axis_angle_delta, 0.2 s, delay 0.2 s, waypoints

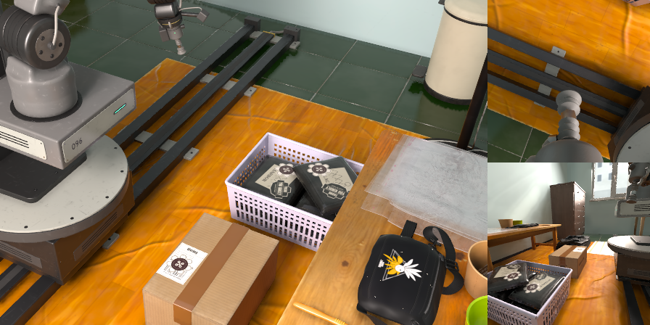R 164 432 444, 17 20 -97, 57 -82 -6, 40. Camera 961 -859 1253, -32 71 -62, 90 44 4

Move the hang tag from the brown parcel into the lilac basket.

position: 1.4 -0.9 -0.4
